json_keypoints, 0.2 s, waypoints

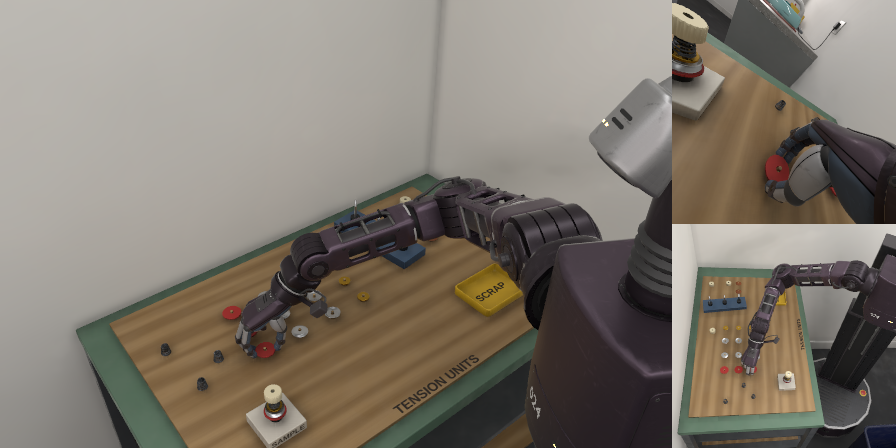R 428 -404 24, 0 0 -100, 99 11 0, 29, tips 13 18 104, 20 60 105, 5 60 105, -8 34 54, -18 32 49. Base. Camera 377 370 837, -8 -81 -58, -99 12 -2
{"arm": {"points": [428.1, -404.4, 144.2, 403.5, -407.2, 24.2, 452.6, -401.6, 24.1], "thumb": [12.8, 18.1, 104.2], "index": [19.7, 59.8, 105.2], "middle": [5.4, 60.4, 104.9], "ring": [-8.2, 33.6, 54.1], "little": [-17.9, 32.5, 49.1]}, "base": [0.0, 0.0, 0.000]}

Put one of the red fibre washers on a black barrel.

{"arm": {"points": [428.1, -404.4, 144.2, 411.0, -406.3, 24.2, 445.1, -402.5, 24.2], "thumb": [13.6, 27.8, 102.6], "index": [19.7, 53.8, 104.2], "middle": [5.4, 56.1, 104.2], "ring": [-8.2, 33.6, 52.0], "little": [-16.9, 32.5, 47.9]}, "base": [-0.1, -0.1, 0.000]}
